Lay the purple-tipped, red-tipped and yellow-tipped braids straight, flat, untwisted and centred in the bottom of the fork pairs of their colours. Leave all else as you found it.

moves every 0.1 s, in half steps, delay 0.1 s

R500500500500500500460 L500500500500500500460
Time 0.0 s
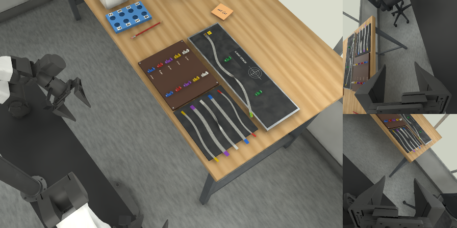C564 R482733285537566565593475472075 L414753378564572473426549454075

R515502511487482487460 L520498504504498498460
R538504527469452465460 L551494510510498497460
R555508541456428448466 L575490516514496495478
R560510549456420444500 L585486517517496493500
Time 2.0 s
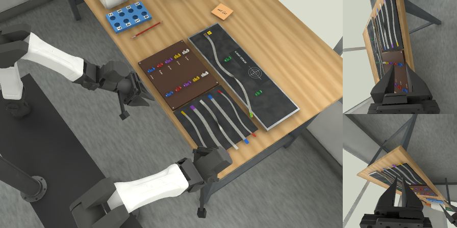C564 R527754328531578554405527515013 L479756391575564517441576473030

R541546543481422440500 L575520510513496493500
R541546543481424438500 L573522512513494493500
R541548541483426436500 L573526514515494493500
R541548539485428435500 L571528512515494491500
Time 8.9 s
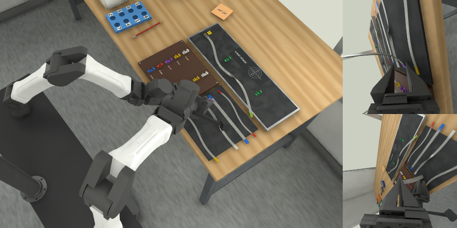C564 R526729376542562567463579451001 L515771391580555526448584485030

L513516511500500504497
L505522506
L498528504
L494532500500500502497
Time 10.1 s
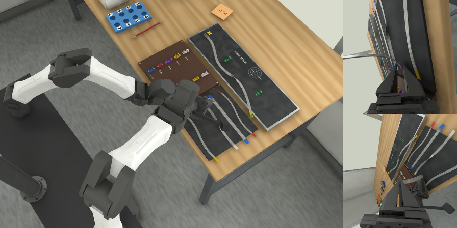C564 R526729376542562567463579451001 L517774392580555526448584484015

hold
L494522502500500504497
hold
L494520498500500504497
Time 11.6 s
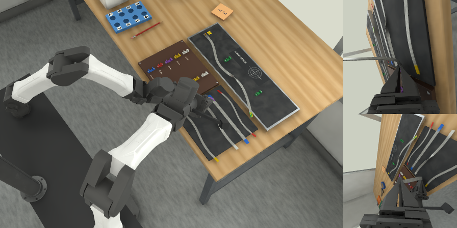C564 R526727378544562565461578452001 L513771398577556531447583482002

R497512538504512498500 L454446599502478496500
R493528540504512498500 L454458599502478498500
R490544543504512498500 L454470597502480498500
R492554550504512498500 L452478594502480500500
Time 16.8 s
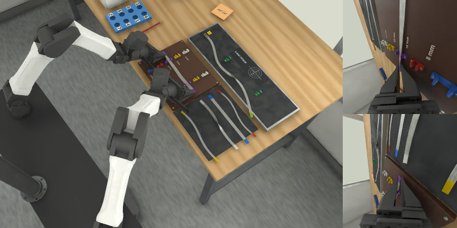C564 R514773413560557556452582467013 L487773460556556561458583463013

R493500487 L493500493
R491498485 L487500491
R485484485 L483488485
R484468481502500500500 L482474476500500500517
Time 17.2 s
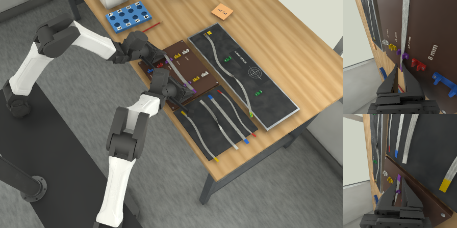C564 R514774411559559555452581466013 L486773459556556561457582463013

R503446468500494498500 L496450470500506498500
R532426454500490498500 L515432465500510498500
R555428444500486500500 L533432459500512496500
R574446434502486500500 L544446453498512496500
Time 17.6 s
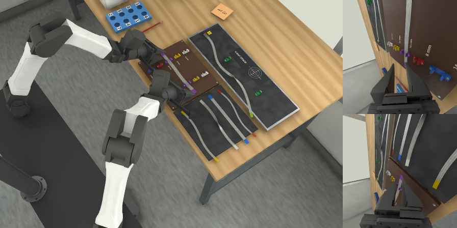C564 R518765403556560557454580462013 L487765452558557558455582464030

R582466428500486498500 L550470448498512498500
R582480426500486498500 L553486446498512500500
R582484428500484500500 L557490446498512500500
R582488430500484500500 L556498448498512500500
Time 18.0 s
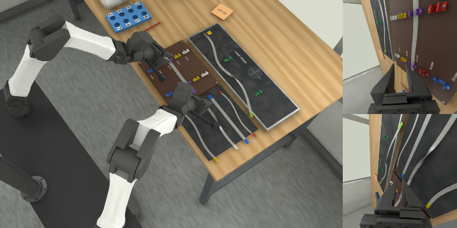C564 R532762390551561561457579457013 L495761444563557553453582467030

R580502430498484502500 L557508446498512502500
R580518426496486504500 L557516444496512502500
R586514431496486502500 L555516444496512502500
R589510437498486500500 L553514446498512502500
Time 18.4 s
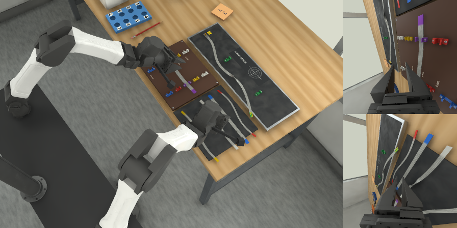C564 R550764374543563564461577451013 L507760433568556547452583471030

R591520439498486502500 L556512448498514502500
R587536439498486504500 L558514449500514500500
R575544444496488504500 L556518450500514500500
R560546457498490504500 L556522448500514502500
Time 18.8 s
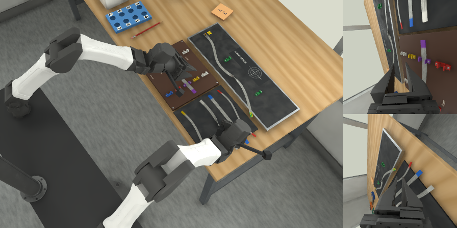C564 R565766364538563568465578447013 L517760425572555542451583474030

R540542479500494502500 L558526451498514502500
R520538502500498500500 L558530451498514502500
R507530511 L554534452498514502500
R505522510 L552536456500512502500
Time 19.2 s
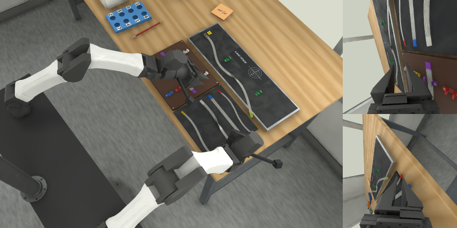C564 R571774361536564568466577446013 L530763415576555535450584478030

R505516512 L541534465500510502500
R503514514 L526532476500508504500
L511528485
R501508508
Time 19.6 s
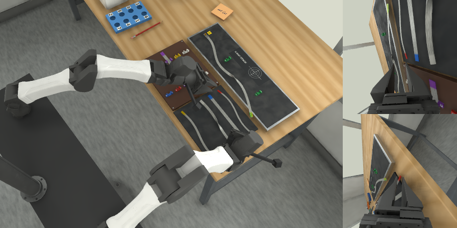C564 R572775362535564568466577446013 L536766411578555532449584480030

hold
hold
R500514506500496500500 L499514492
R499520508500494502500 L499512492
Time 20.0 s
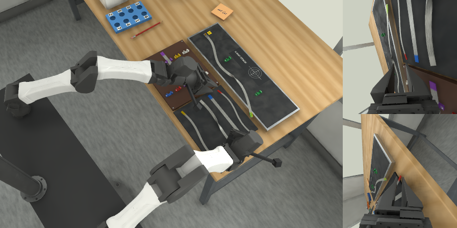C564 R572776362535564568467577445013 L536766411578555532449584480030

R499518512
R501512512500500502500 L498516494
R501510508
R499512510498500502500 L498516494500502502500
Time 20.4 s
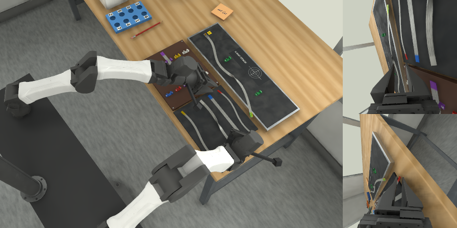C564 R572777364534564569467577445013 L536765411577555532449584480030

R497514514
R497512516
R497510514
R497510510498500502497
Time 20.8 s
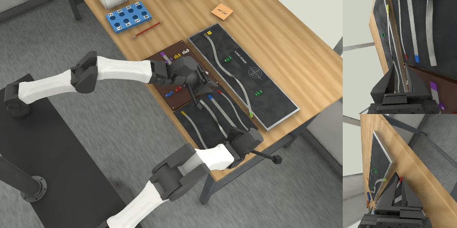C564 R572777366534564569468577445013 L536765411578555532449584480030

R498516502
R498522496498500502497
hold
R498516500500500500504
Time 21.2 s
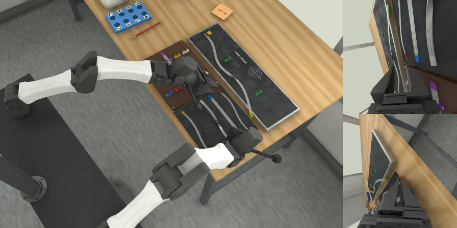C564 R572778366534564569467577445004 L536765411578555532449584480030

R498514498500500500497
R496516500498500502497
hold
hold
